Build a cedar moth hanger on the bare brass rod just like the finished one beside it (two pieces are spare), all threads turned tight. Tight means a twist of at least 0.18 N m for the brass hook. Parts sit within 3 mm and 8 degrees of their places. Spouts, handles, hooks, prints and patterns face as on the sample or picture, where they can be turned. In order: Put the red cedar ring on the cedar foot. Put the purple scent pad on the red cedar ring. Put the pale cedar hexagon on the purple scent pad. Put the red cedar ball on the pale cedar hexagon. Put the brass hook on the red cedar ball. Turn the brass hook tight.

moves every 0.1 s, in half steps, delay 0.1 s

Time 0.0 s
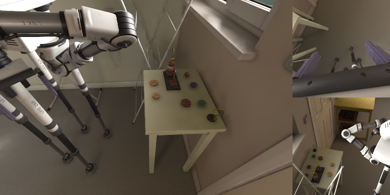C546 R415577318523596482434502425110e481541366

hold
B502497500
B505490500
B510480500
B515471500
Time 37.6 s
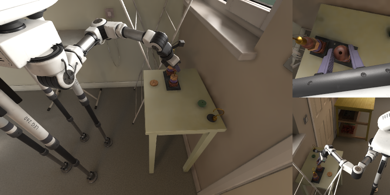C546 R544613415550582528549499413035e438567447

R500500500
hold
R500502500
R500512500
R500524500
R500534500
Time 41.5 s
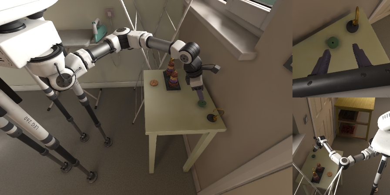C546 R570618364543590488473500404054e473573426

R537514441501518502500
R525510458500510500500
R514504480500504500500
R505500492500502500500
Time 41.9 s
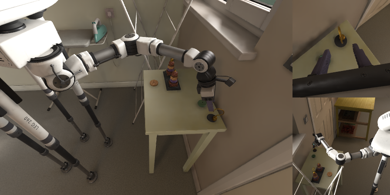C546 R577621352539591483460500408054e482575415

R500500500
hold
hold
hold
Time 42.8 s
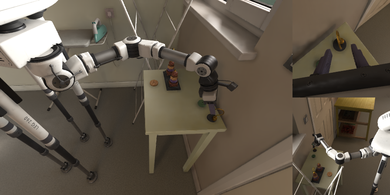C546 R580626349538591482459499409040e484578413

R518544491
R515532494
R509520496
R504510499
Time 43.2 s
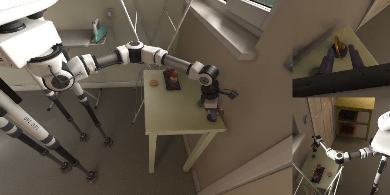C546 R584635347538591482459499409036e487582409

hold
hold
hold
R500498500500500500464
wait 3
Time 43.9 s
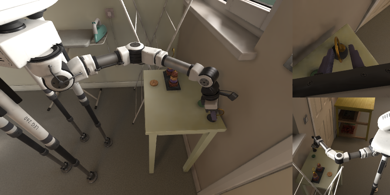C546 R585636347538591482459499409036e487583408

hold
hold
hold
hold
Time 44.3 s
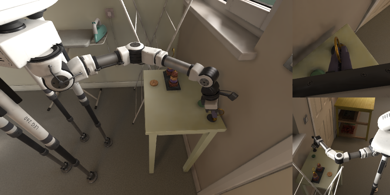C546 R585636347538591482459499409004e487583408

R500494500
R500480500
R489464511
R469450529
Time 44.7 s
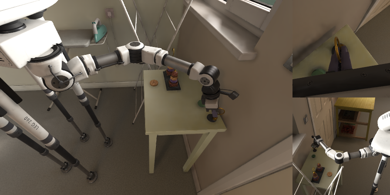C546 R584634347538591482459499409004e487582408

R452446553500502500500
R445448569500504500500
R444454577501506502500
R446456581
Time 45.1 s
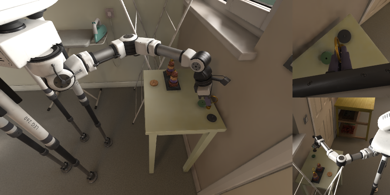C546 R576625357539590482458500409004e479577419

R446458583501504502500
R447460585498506501500
R446462588498506501500
R446464588500506500500
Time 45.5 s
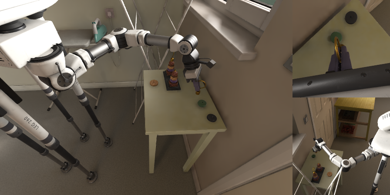C546 R565616374538591481455500411004e466574432

R448466587501506502500
R448468587501506502500
R448470587
R447472589500504500500
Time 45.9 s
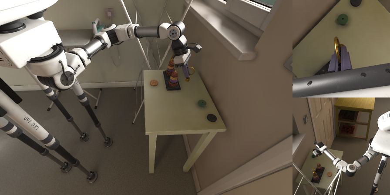C546 R553608394536591479451500413004e452572441

R451478583500504500500
R456486575
R466494556501502502500
R479500534
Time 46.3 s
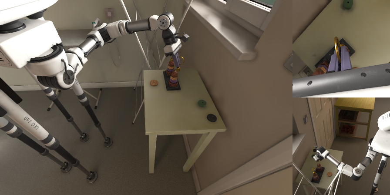C546 R544604411536591479449500414004e439573447

R491502516
hold
hold
hold
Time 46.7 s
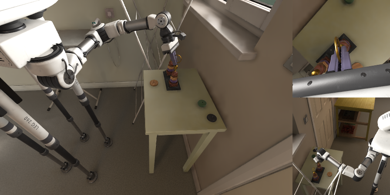C546 R542604414535591479449500414004e436573448

R502504499
R502510499
R500512500499500498500
R500510500
R500510500
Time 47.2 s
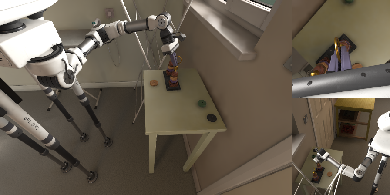C546 R542606414536591479449500414004e436574448

R500510500
R500510500
R500508500
R500508500
